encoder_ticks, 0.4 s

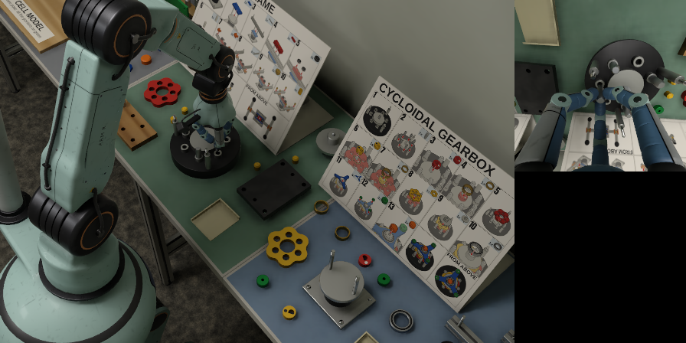R joints -15 12 125 -3 36 -49, 350 96 93, -1 0 -100, 41 91 0, 9, tips 0 -12 146, 11 6 146, -11 6 146. Torso joints 270. Base. Camera -164 -708 1265, 37 46 -81, 78 -62 0
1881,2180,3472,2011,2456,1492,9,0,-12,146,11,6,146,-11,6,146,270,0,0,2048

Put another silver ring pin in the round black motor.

1881,2190,3476,2007,2442,1496,0,0,-2,141,-3,-2,139,2,-1,139,270,0,0,2048
